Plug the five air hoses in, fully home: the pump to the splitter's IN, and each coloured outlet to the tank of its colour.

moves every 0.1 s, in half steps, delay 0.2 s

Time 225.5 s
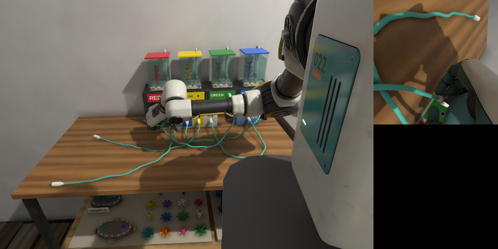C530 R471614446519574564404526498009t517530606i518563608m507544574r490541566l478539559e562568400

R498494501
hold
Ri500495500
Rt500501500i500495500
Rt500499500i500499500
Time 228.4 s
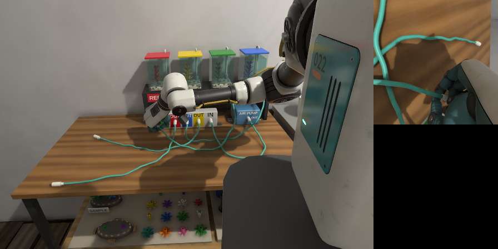C530 R469612438510580560408530475000t516540606i520550607m507545563r490543556l478542551e565559407

R494492467487466492500
R496494469487462492500
R495496472488462494500
R495498472489462495500
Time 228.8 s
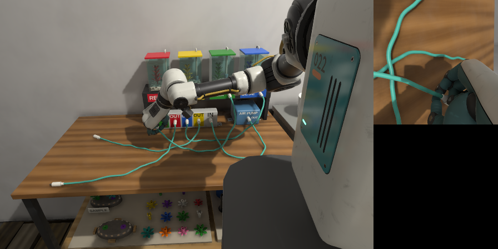C530 R468611432503583555416532456000t516540606i520550607m507545563r490543556l478542551e565553410

R494498470491460497500
R494498470491460497500
R493498473492458498500
R495500472494460502500
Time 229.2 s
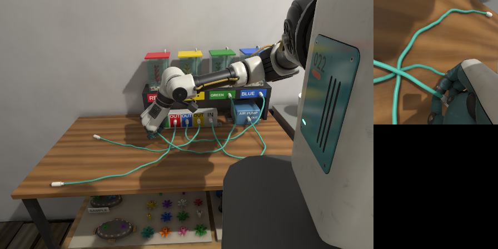C530 R467611427492587549432531433000t516540606i520550607m507545563r490543556l478542551e564546414

R496500473495460503500
R496500473495460506500
R495500475494460509500
R495500475492460510500
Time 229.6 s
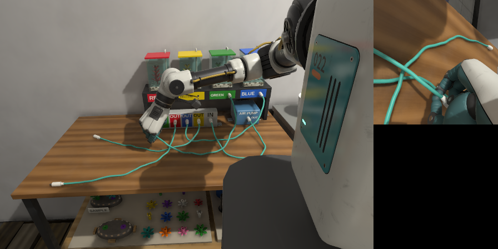C530 R465612421478589541454527416000t516540606i520550607m507545563r490543556l478542551e562544415

R496502476494462512500
R497504475492462513500
R497504475491462516500
R497504478490462517500
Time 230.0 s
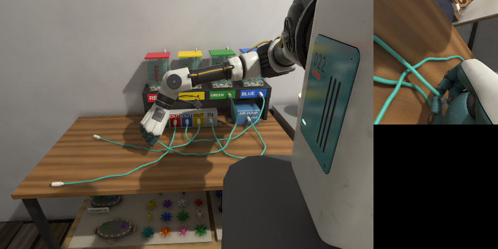C530 R464613415460588526479519404000t516540606i520550607m507545563r490543556l478542551e561544415

R495506479490464517500
R497508478488464518500
R497508478485464517500t503510495i502492495m500500499
R498510482485466517500t502509495
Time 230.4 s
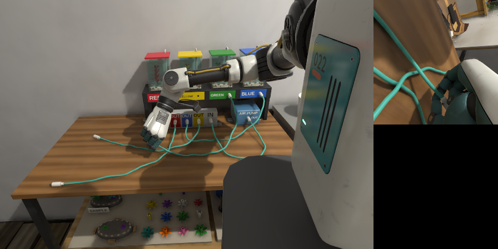C530 R462614411447584510499512401000t516540606i520550607m507545563r490543556l478542551e560546414

R498514482486468515500t502505497i501495497
R497520485487474514500
R497524485490480510500
R499518491495490506500
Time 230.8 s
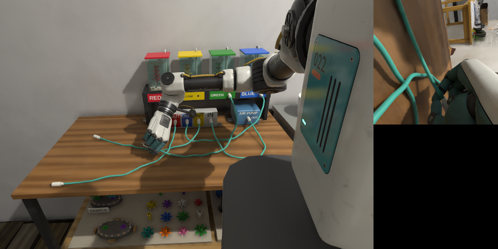C530 R462616407438577489521503402000t516540606i519550607m507545562r490543556l478542551e557555411

hold
hold
hold
Rt501504498i500498498m500500501r500500501l500500501
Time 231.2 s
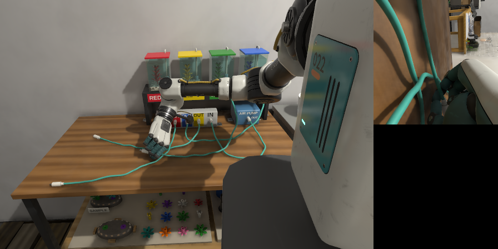C530 R461620405436574482527500404000t517540606i519550607m507545562r490543556l478542551e553561407

Rt501497500i499506500m500499505r500500503l501499503
Rt500489501i498516501m499498509r500498508l501498507
Rt500486500i498518500m500499506r500499506l500498505
Rt500488500m500500503l500499503
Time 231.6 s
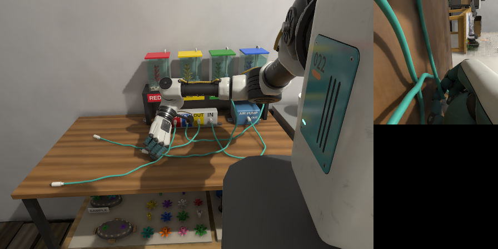C530 R461620405436574482527500404000t517537606i519556608m507544567r490542559l479540554e553561407

Rm500500505r500500502l500500502
Rm500500502r500500502
Rm500500503r500500502
Rm500500503l501500501
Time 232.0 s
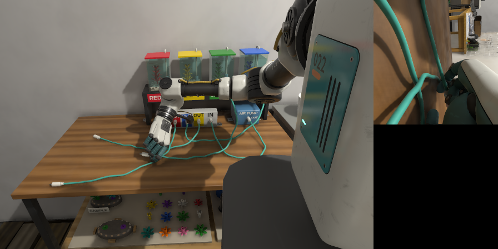C530 R461620405436574482527500404016t517525606i517569607m506543573r490541564l478540558e553561407

Rr500499501
Rm499500503
Rr500499501l500500501
hold
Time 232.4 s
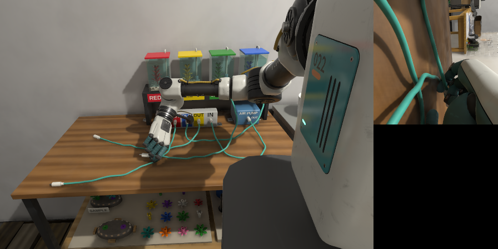C530 R461620405436574482527500404016t517525606i517570608m506543575r490541565l479539559e553561407

R501496497i499499500m500501500
R501494497
R501492497m500501499
R501488497
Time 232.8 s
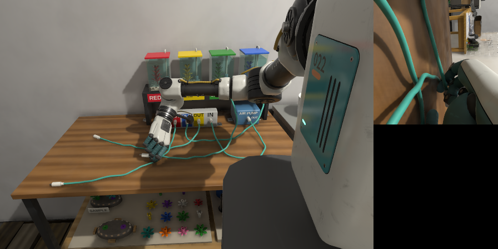C530 R461619405436574482527500404017t517525606i517570608m506544575r490540566l479539560e553560407

R501484497
R502478499
R502472499
R501474497m500499500
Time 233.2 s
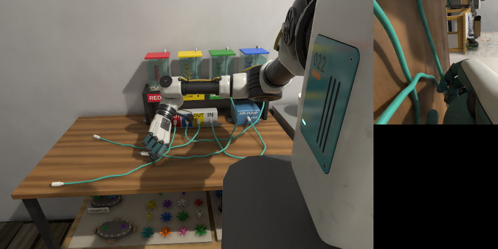C530 R461618405436574482527500404017t517525606i517569608m506544575r490540566l479539560e554559408

hold
hold
hold
Rm501500500
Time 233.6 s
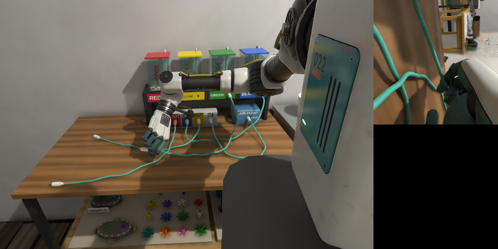C530 R461614405436574482527500404016t517525606i517569608m506543574r490540566l479539560e555556410

hold
hold
hold
Ri500500499
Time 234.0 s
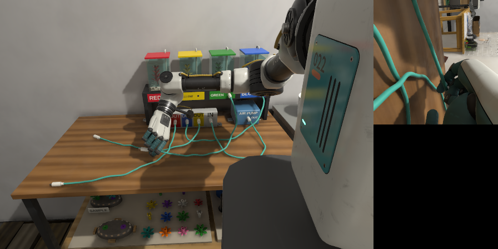C530 R461614405436574482527500404016t517525606i517569608m507543574r490540566l479539560e555556410

hold
Rm499500500
hold
hold
